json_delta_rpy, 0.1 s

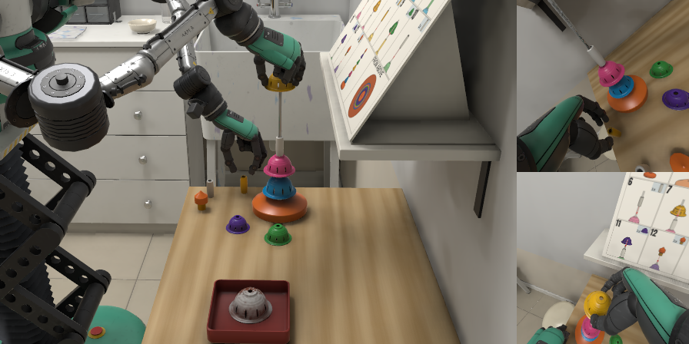R 589 5 297, 0 44 -90, 100 -1 0, 28, tips 15 17 124, 15 75 126, 6 45 63, -10 43 56, -22 42 51. L 503 85 65, 1 0 -100, -100 1 -1, 26, tips 15 -26 124, 23 -67 126, 6 -68 125, -10 -40 66, -22 -39 60. Base. Camera 590 -1102 653, -4 89 -45, 100 4 -1

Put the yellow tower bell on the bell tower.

{"right": {"position": {"x": 0.2, "y": -0.2, "z": -4.0}, "grip": 0.13}}
